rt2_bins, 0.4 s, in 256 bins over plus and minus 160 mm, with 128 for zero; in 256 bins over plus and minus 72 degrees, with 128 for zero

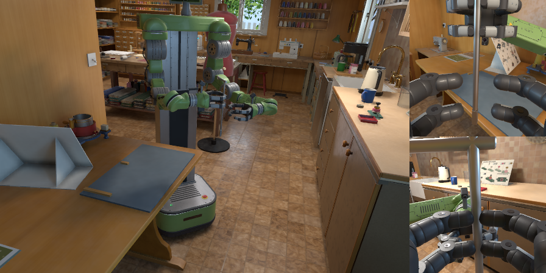R 527 9 342, 9 100 -1, 100 -9 -1, 4, tips 18 -11 130, 18 9 129, -18 10 129, -18 -10 130. L 518 58 261, 9 -100 0, -100 -9 0, 30, tips 18 23 131, 18 -23 130, -18 -23 130, -18 23 131. Base. Camera 1647 -646 706, -82 41 -40, 43 90 5

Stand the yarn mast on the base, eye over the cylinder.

0 128 129 129 129 128 128 255 128 128 128 128 128 128 128 128 128 128 128 128 128 128 128 128 128 128 195 128 128 128 128 128 128 128 128 128 128 128 128 128 128 128
